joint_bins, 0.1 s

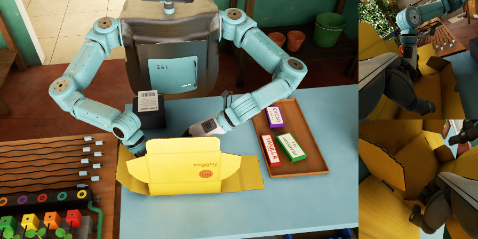R joints 88 29 -77 86 75 -65 -33, 605 -100 883, 28 -24 -93, 18 96 -20, 0, tips 17 35 106, 20 50 106, 7 46 60. L joints 88 36 -70 90 109 -58 -16, 527 39 966, -21 -31 -93, -41 89 -21, 47, tips 15 -4 125, 15 -90 126, 6 -43 74. Torso joints 226. Base. Camera 1199 -13 1796, -68 2 -73, 7 100 -4

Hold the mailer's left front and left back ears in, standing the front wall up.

128 128 128 128 128 128 128 0 128 128 128 128 128 128 128 128 128 118 138 134 134 137 136 135 127 128 128 128 128 128 128 128 128 128 128 128 128 128
